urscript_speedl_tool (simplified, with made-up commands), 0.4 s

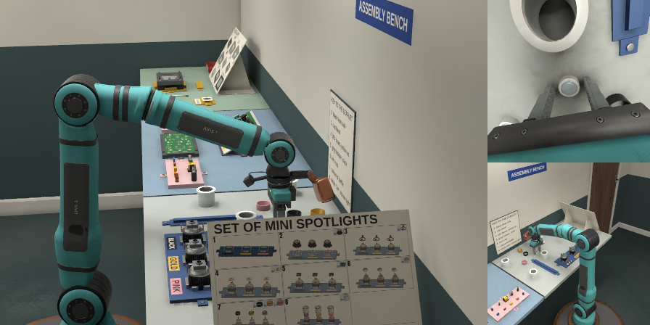R 91 843 1897, 0 100 0, -14 0 99, 50. Base. Camera 858, 0 33 95, 100 1 0

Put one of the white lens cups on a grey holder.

speedl(in_tool([0.000, 0.000, -0.013, 0.00, 0.00, 0.00]), a=5)
rq_move(197)
set_base([0.000, 0.000, 0.000])
